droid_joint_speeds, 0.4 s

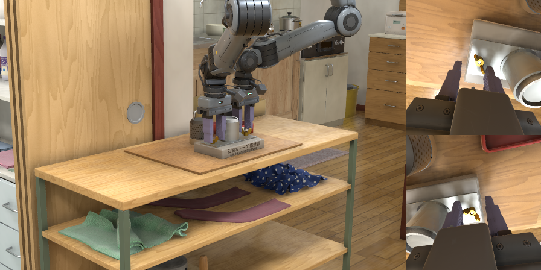R joints -5 14 -62 91 -7 -77 72, 175 9 66, 0 0 -100, -4 -100 0, 40. L joints -35 20 -28 107 1 -67 30, 148 172 66, 0 0 -100, -4 -100 0, 40. Torso joints 681. Base. Camera -1145 1604 547, 66 -71 -24, -73 -68 0

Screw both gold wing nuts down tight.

[0.02, 0.02, -0.17, 0.01, 0.06, 0.01, 0.02, 0.68, 0.10, -0.06, -0.03, -0.04, 0.03, -0.06, 0.01, 0.68, 0.000, 0.000, 0.000, 0.000]
